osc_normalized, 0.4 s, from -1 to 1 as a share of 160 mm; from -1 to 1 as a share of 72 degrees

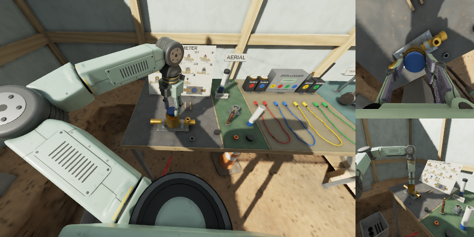R 627 46 130, 0 0 -100, -53 -85 0, 51. Camera 233 3 521, 65 3 -76, 4 -100 0

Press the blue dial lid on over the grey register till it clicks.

[-0.001, 0.000, -0.079, 0.000, 0.000, 0.000, 0.31]
